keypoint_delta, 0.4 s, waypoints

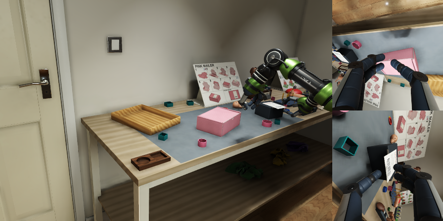R 686 388 1269, -41 37 84, -16 -93 33, 27, tips 0 -23 145, 12 21 146, -12 21 147. L 376 305 998, 9 88 47, -93 25 -29, 12, tips 0 15 145, 12 -14 146, -12 -14 146. Base. Camera 1277, 1 32 95, 100 -3 0

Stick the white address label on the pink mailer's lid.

R491508523500505499498497501t500500500i500500500m500500500 L499500500497502499505500501t500500500i500500500m500500500 B500500500
